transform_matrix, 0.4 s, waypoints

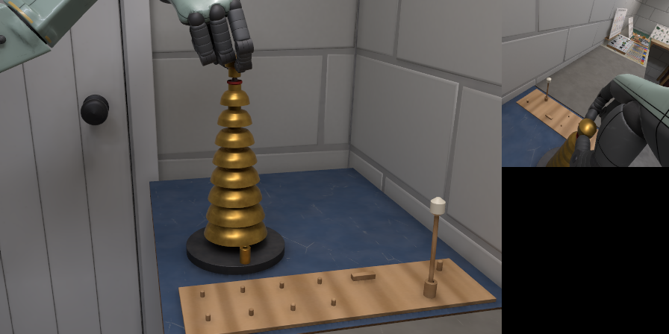R 595 -5 285, 31 4 -95, 14 -99 1, 13, tips 23 34 129, 24 77 131, 8 54 76, -14 51 68. Base. Camera 411 -748 400, 26 91 -32, 96 -27 0
matrix: 0.943 0.135 0.306 0.595 0.130 -0.991 0.036 -0.005 0.308 0.006 -0.951 0.285; gripper: 0.013; thumb: 0.023 0.034 0.129; index: 0.024 0.077 0.131; middle: 0.008 0.054 0.076; ring: -0.014 0.051 0.068
base: 0.000 0.000 0.000

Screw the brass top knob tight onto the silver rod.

matrix: 0.777 0.578 0.248 0.595 0.551 -0.816 0.177 -0.005 0.305 -0.001 -0.952 0.285; gripper: 0.021; thumb: 0.023 0.028 0.129; index: 0.023 0.084 0.130; middle: 0.008 0.053 0.081; ring: -0.014 0.050 0.073
base: -0.001 0.000 0.000
